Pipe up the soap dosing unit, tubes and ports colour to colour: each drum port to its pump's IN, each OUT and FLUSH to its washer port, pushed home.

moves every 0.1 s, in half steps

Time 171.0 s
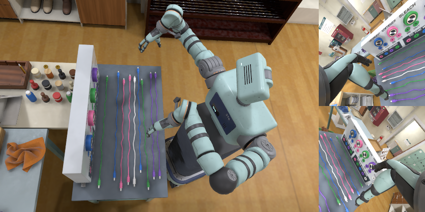C564 R521733440500600500408500461081t513490603i518589604m503590605e565746488 L533749337500600500592500539081t513510603i518411604m503411605e583697277

R504496499 L504498499
B503499495
B510498482
B519496465
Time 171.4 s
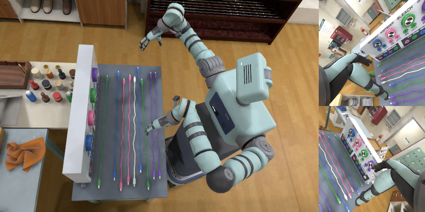C564 R523732443500600500406500465081t513490603i518589604m503590605e566746489 L531749341500600500594500535081t513510603i518411604m503411605e579697277

B526494451
B532493441
B535492436
B534492436
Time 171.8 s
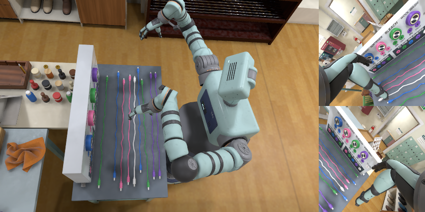C564 R522733460500600500402500483081t513490603i518589604m503590605e575746497 L511749357500600500599500517081t513510603i518411604m503411605e550697286

B531493441
B526494452
B518496467
B508498483
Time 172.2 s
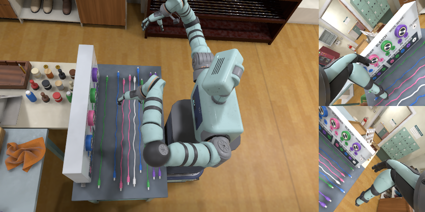C564 R524733472500600499400500496081t513490603i518589604m503590605e583746502 L500749372500600500600500504081t513510603i518411604m503411605e527697297

hold
hold
hold
hold
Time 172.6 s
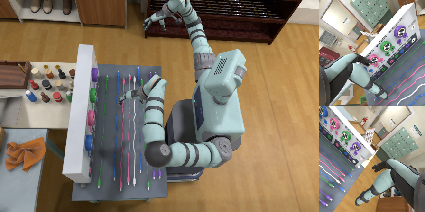C564 R526732471500600500400500496081t513490603i518589604m503590605e584746502 L502749371500600500600500504081t513510603i518411604m503411605e526697297

hold
hold
hold
hold
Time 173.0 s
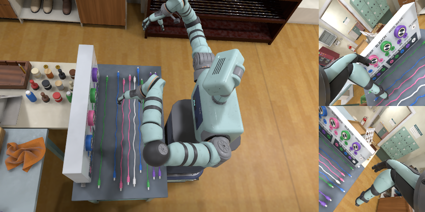C564 R525733472500600500400500496081t513490603i518589604m503590605e583746502 L500749372500600500600500504081t513510603i518411604m503411605e526697298

hold
Lm500502500
Li498500500m500517498
Li496500500m500540486
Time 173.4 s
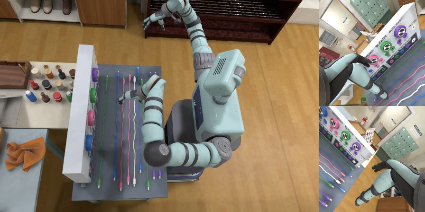C564 R525733472500600500400500496081t513490603i518589604m503590605e583746502 L501749372500600500600500504081t513510603i517411604m503416605e526697297

Li496500500m501547466
Li497500500m502533462
Lm502513472
Lm501503488
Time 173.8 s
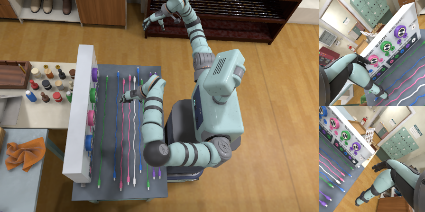C564 R525733472500600500400500496081t513490603i518589604m503590605e583746502 L501749372500600500600500504061t513510603i513411604m505463565e526697297

Lm500501496
hold
Rm500498500 Lm500500499
Ri498500500m500483498
Ri496500500m500460486
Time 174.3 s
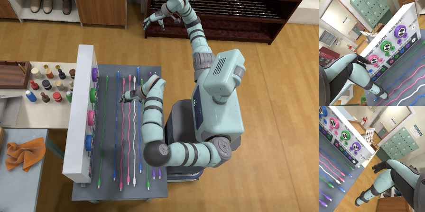C564 R525733472500600500400500496081t513490603i517589604m503578604e583746502 L501749372500600500600500504061t513511603i513411604m505463562e526697297

Ri496500500m501453466
Ri497500500m502467462
Rm502486472
hold
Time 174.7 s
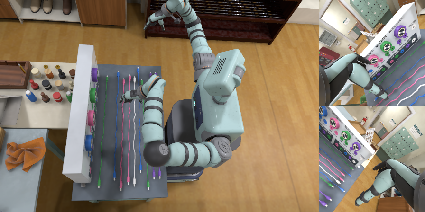C564 R525733472500600500400500496061t513490603i513589604m505537567e583746502 L501749372500600500600500504061t513511603i513411604m505463562e526697297

hold
hold
R501498497500498500500
R499500496503494501500
R495502493508484504500
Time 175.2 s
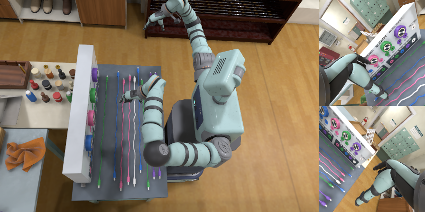C564 R525733472500600500400500495060t513490603i513589604m506536563e583747502 L501749372500600500600500504061t513511603i513411604m505463562e526697297

R490504491511474507500e502506499
R485508486512464509500e506508500
R481510481513456512500e499516498
R476510475515448518500e497518497
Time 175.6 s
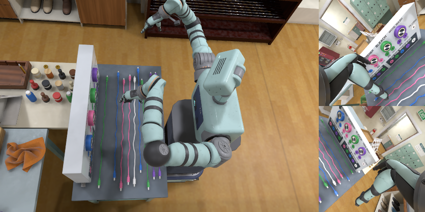C564 R521736469492599509406495467060t513490603i513589604m506536563e583749502 L501749372500600500600500504061t513511603i513411604m505463562e526697297

R470510464514440522500e497518497
R466508453511434530500e499522496
R466502442505432538500e501526496
R467496433500432547500e500526494
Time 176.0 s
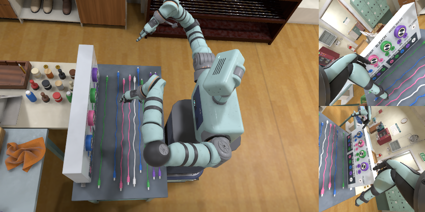C564 R512737460466594507435482426060t513490603i513589604m506536563e583753501 L501749372500600500600500504061t513511603i513411604m505463562e526697297

R467486427492434554500e502528493
R470472424484440561500e502530493
R474458427473452567500e501534491
R475446437466466570500e503538490
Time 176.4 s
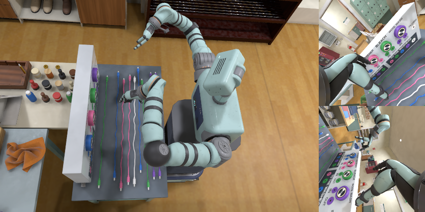C564 R505733445435573480481459411061t513490603i513589604m506536563e583758500 L501749372500600500600500504061t513511603i513411604m505463562e526697298

R475434454457482569500e502536489
R471430479451498564500e502536489
R465436508448516557500e502536489
R458452536448534544500e503538486
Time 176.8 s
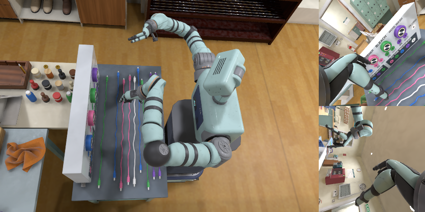C564 R496716438410517459518429432061t513490603i513589604m506536563e584765498 L501749372500600500600500504061t513511603i513411604m505463562e526697298

R449476559451548528500e503536486
R440510570457556509500e502530487
R436554565466560487500e501520491
R437596548479556465500e499508496
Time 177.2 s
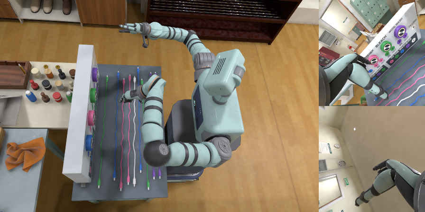C564 R482718453400502495501411454061t513490603i513589604m506536563e584770495 L501749372500600500600500504061t513511603i513411604m505463562e526697298

R444638533493550445500e499496503
R463664520506544434500e498488505
R487676511519536427500e498484507
R513674508526526425500e498482507
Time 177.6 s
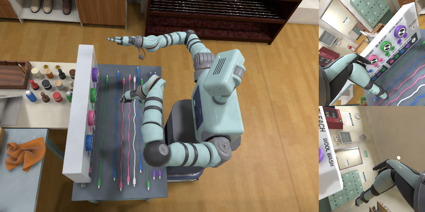C564 R474755460415545528447425459061t513489603i513589604m506536563e584770495 L501749372500600500600500504061t513511603i513411604m505463562e526697298

R535660509529518426500e498484507
R550640508528512430500e496484508
R555618506526506437500e496486506
R554594504525502446500e495488504
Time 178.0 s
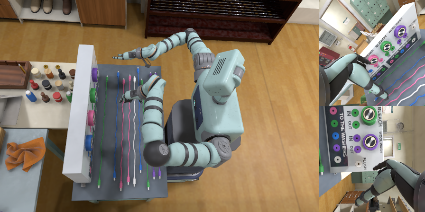C564 R482785462446570547417466455061t513489603i513589604m506536563e584767497 L501749372500600500600500504061t513511603i513411604m505463562e526697298

R548570504521500458500e495490504
R539546503514498469500e496494501
R526526501510498480500
R513508500505500490500
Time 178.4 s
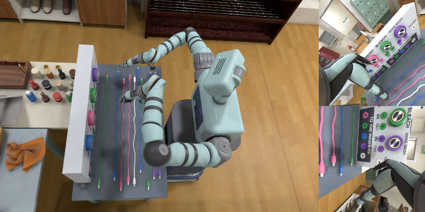C564 R492800464466575557412497452061t513489603i513589604m506536563e584766497 L501749372500600500600500504061t513511603i513411604m505463562e526697298

hold
R501496497
hold
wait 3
R503494497
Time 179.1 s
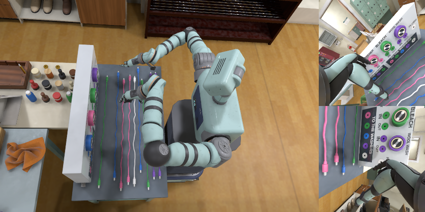C564 R493801464469575558412500452061t513489603i513589604m506536563e583766497 L501749372500600500600500504061t513511603i513411604m505463562e526697298

R503492497
R503494497
hold
hold
R487508492500504500500t500502501i500498501 L492528465494500500500t500498501i500502501
